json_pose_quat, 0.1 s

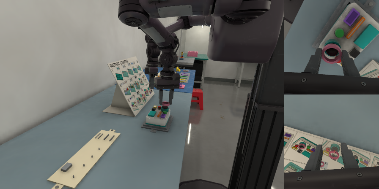R 425 -243 111, 0 0 -100, -39 92 0, 36. L 300 -34 95, 0 0 -100, 87 50 0, 38. Base. Camera 178 774 391, 27 -91 -31, -95 -30 3
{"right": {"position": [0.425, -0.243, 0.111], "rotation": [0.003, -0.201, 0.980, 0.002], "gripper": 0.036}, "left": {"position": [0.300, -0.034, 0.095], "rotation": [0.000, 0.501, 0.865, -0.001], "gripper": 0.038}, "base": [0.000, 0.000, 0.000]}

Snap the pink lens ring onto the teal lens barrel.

{"right": {"position": [0.425, -0.243, 0.110]}, "left": {"position": [0.300, -0.032, 0.092], "rotation": [0.002, 0.501, 0.865, 0.000], "gripper": 0.028}}
